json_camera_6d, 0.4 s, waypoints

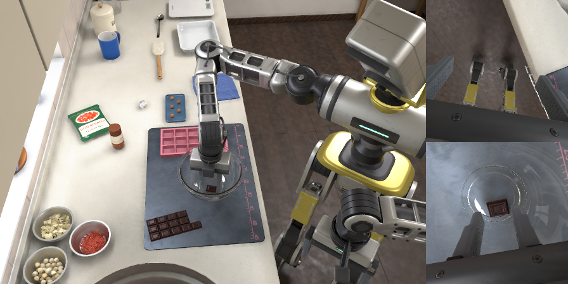R -6 120 1206, 0 68 74, 99 13 -12, 37. L 249 257 829, 0 68 73, -83 -41 38, 110. Base. Camera 1011, 0 -68 -73
{"right": {"position": [-0.006, 0.120, 1.206], "rotation": [0.172, -0.726, 0.666, 0.985, 0.126, -0.118], "gripper": 0.037}, "left": {"position": [0.249, 0.257, 0.829], "rotation": [-0.562, 0.606, -0.563, -0.827, -0.413, 0.381], "gripper": 0.110}, "base": [0.000, 0.000, 0.000]}

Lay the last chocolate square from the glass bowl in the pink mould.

{"right": {"position": [-0.006, 0.136, 1.220], "rotation": [0.181, -0.718, 0.672, 0.984, 0.131, -0.124], "gripper": 0.037}, "left": {"position": [0.249, 0.258, 0.829], "rotation": [-0.562, 0.606, -0.563, -0.827, -0.413, 0.381], "gripper": 0.110}, "base": [0.000, 0.000, 0.000]}
